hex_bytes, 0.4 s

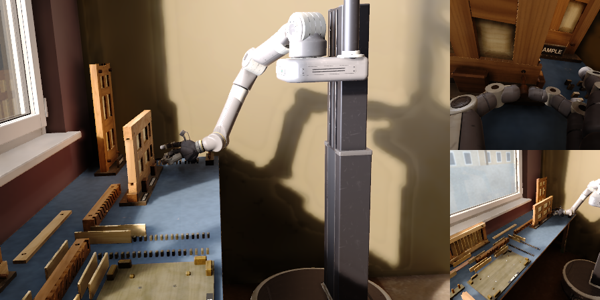R -312 469 2044, -95 29 8, 5 -12 99, 10, tips 0 -19 157, 30 95 176, 0 14 159, -30 95 176. Base. Camera 529, -1 21 98, 100 4 0

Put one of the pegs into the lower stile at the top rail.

81680183781A8077FCFFF80083C7DD8008117FE8007AF7C080080D7FC800800800
